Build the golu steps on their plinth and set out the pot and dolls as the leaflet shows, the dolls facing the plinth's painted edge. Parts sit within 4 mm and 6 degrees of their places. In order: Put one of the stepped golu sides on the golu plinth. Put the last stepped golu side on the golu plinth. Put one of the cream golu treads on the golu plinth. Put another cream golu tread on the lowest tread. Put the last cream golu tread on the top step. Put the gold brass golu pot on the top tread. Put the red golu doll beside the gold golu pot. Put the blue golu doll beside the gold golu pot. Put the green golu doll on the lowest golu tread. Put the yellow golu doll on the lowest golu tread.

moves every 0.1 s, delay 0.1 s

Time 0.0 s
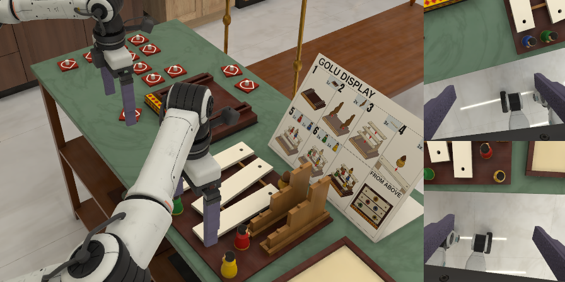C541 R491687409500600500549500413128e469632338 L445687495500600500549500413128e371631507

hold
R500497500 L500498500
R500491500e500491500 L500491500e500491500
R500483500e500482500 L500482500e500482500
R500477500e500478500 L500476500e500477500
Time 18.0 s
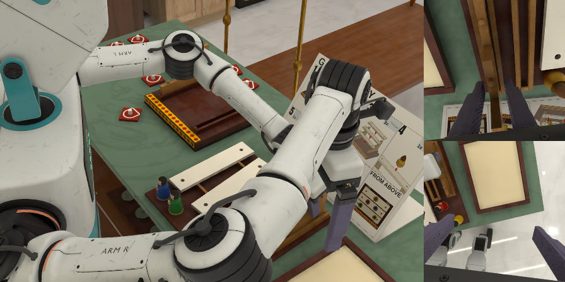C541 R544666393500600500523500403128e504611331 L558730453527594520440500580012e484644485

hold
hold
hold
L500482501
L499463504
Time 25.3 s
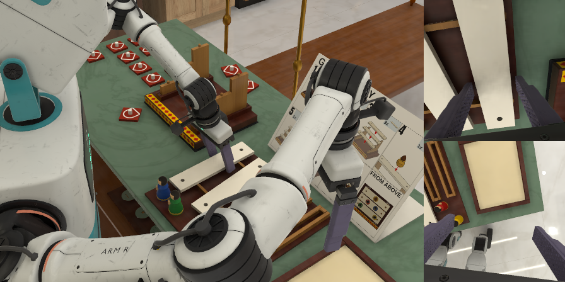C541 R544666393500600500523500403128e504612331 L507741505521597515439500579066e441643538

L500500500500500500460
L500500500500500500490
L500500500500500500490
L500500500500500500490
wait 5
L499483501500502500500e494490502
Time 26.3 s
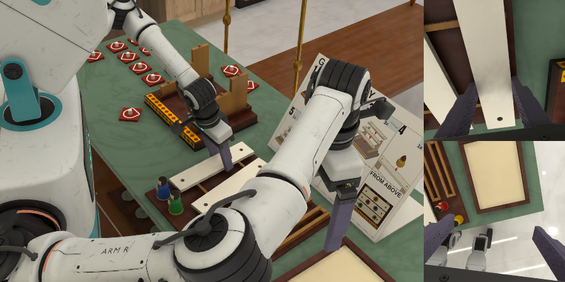C541 R544667393500600500523500403128e504612331 L507741505521597515440500580053e441643538

L497465505500505500500e485483505
L493457517500515500500
L487458528500526501500
L483466535500534501500
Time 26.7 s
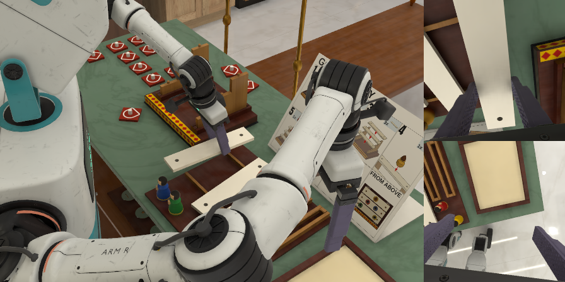C541 R544667393500600501523501403128e504612331 L504725512524597510459500591053e426638543

L482475538500537500500
L481483539501538500500
L480486539501538500500
L480489539501538500500
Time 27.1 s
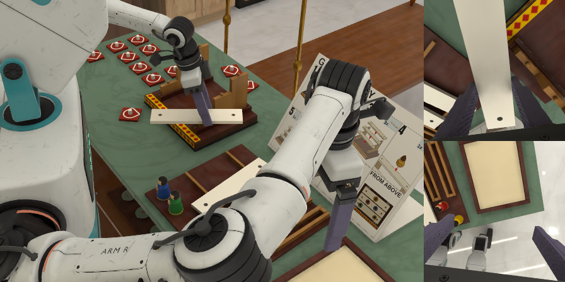C541 R544666393500600501523501403128e504612331 L494715531526596494520500598053e404643545

L480490539501539500500
L479492539501539501500
L479496538501538501500
L482504533500532500500
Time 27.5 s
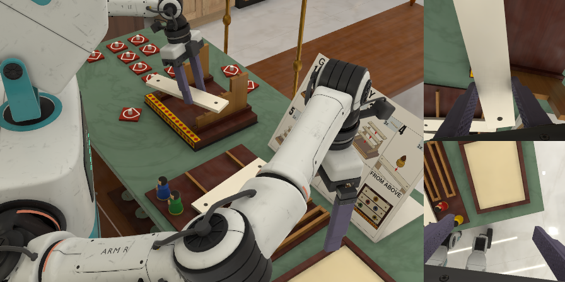C541 R544666393500600501523500403128e504612331 L486712545520596483565500576053e398645545

L486510526501525500500
L492508515501515500500
hold
hold
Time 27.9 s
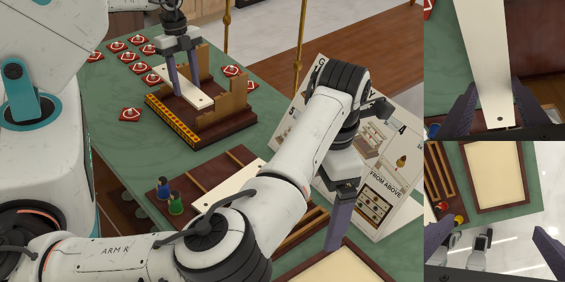C541 R544666393500600500523500403128e504612331 L482715552516596478581500558053e400645545

L500500500
L501502501
L504513502
L507524504
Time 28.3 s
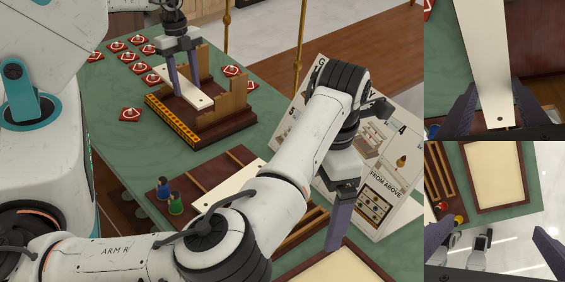C541 R544666393500600500523500403128e504612331 L483718553516596478581500558053e401645545

L506524504e512497500
L504518502e508497499
L502513501501499500500
L500511500
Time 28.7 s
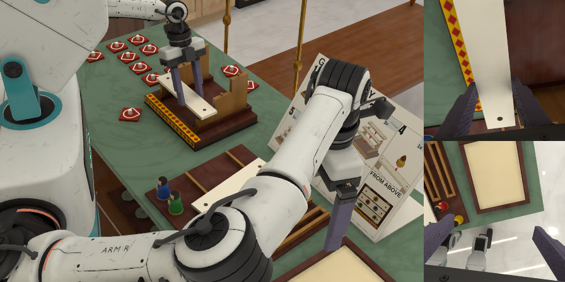C541 R544667393500600500523500403128e504611331 L485726554515596479581500558053e405644545

L500506500
hold
hold
L500502500500500500511
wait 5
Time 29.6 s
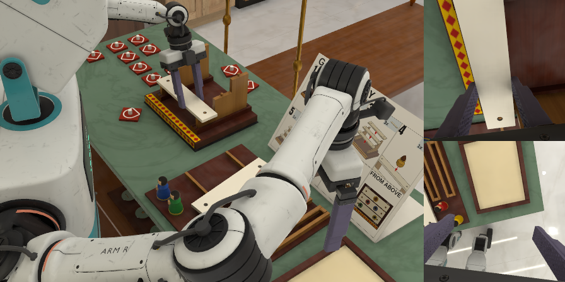C541 R544666393500600500523500403128e504611331 L485727554515597479581500559053e405644545

hold
hold
hold
hold
hold
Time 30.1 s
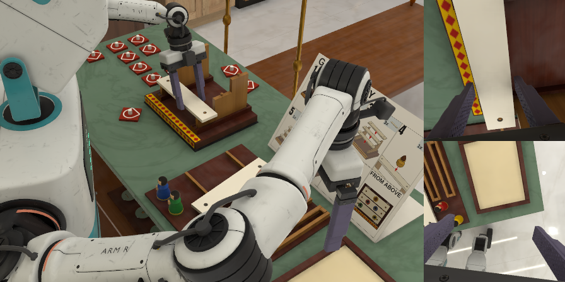C541 R544666393500600500523500403128e504611331 L485728554515597479581500559064e405644545

hold
L500482499500501500500
L501464495500503500500
L506458479500510500500
L511464463500519500500
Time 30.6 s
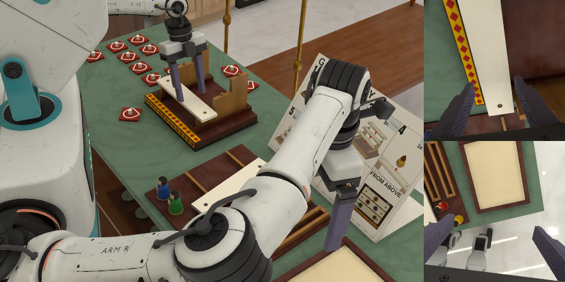C541 R544666393500600500523500403128e504611331 L486714548513597477587500550064e404643545

L515480450500526500500
L517495443500530500500e529486498
L517507440500531501500
L517512441500531500503
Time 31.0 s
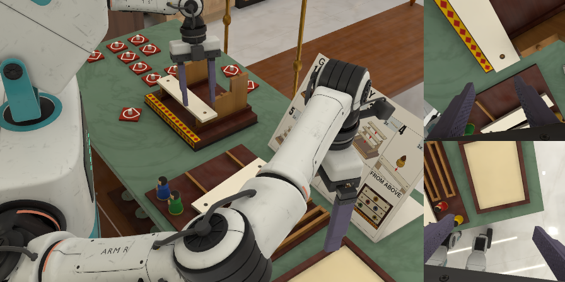C541 R544666393500600500523500403128e503612331 L494713523502597475600500507064e416638544

L516517442499530500500
L516517443499530500500
L517516442499530500500
L517516443499530500500e551498479
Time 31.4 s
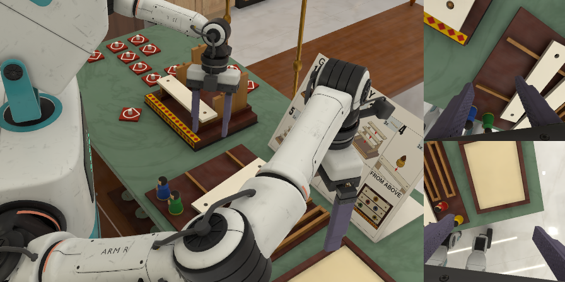C541 R544666393500600500523500403128e503612331 L500719501491597476594501467067e437636539

L516516445499529499500e550501475
L515515449500527499500e545504473
L512512459500521499500e536505475
L509508471499515499500e526504480
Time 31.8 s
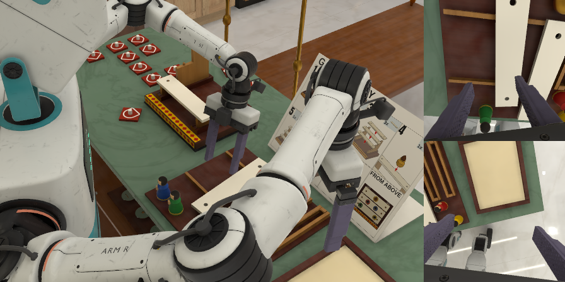C541 R544667393500600500523500403128e504611331 L507726478482597482572500431067e457637528

L505504485499508500500
hold
L500500500500500499500
hold
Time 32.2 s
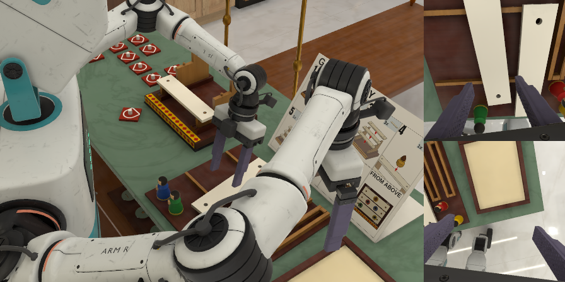C541 R544666393500600500523500403128e504611331 L508726476481597482569500428067e460638525

hold
L501516501
L502531501
L501535501
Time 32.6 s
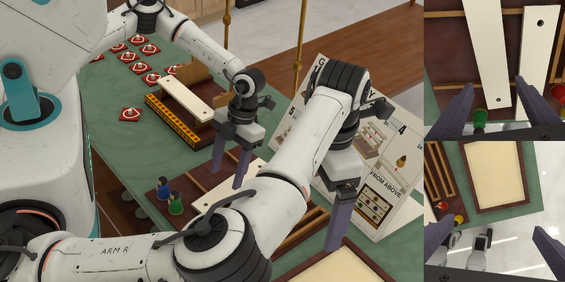C541 R544666393500600500523500403128e504611331 L508733476481597482569500428067e461641525

L501530500
L501518500
hold
hold
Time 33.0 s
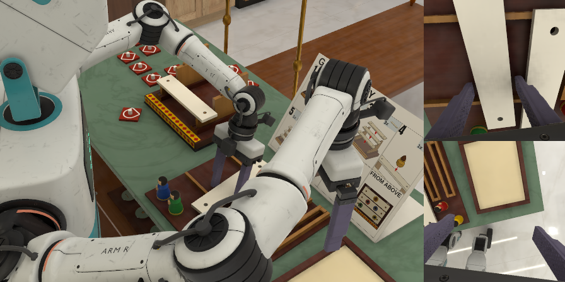C541 R544666393500600500523500403128e504611331 L509741476482597482569500428067e463645524

L500500500500500500460
L500500500500500500460
L500500500500500500460
hold
L500500500500500500460
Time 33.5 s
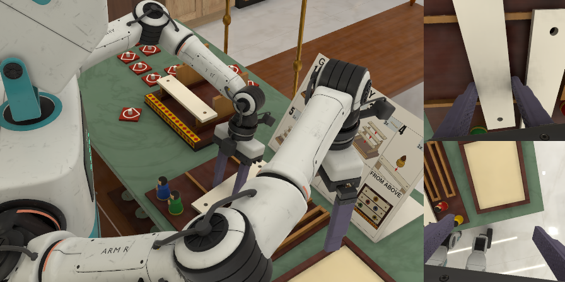C541 R544666393500600500523500403128e504611331 L509741476481597482569500428053e462645524

L500500500500500500490
L500500500500500500490
L500500500500500500490
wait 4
L500481501
L499462502500499500500e491479507
L495448507500495500500e485472511
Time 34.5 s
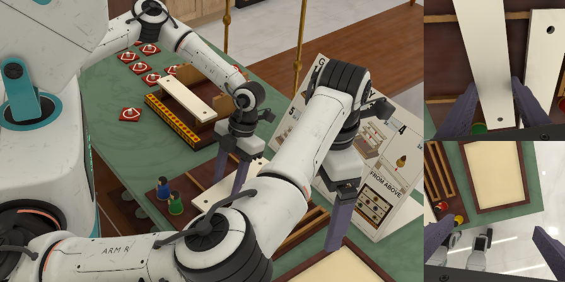C541 R544667393500600500523500403128e504612331 L509733476482597482570499428053e461641525

L489445515500492501500e475472517
L483450527500486501500
L476461537500481501500
L472476546499476501500
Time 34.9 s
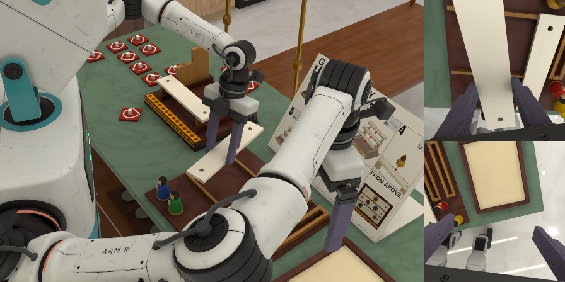C541 R544667393500600501523500403128e504612331 L500711489487597478585499448053e445632535

L471487551500474501500
L475493555500472501500
L481494557500471501500
L488495561500471501500e459508508
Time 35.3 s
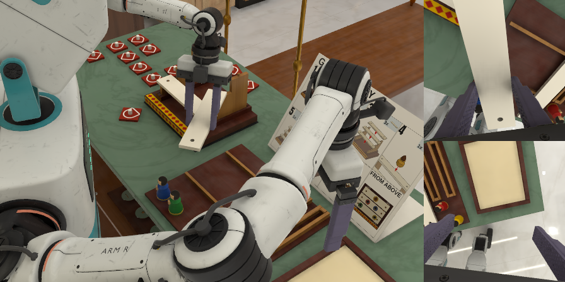C541 R544666393500600501523501403128e504612331 L491708510496596474598499483053e420636544

L495495562501471501500
L501495563501471500500
L505495563501472500500
L509495563501472500500
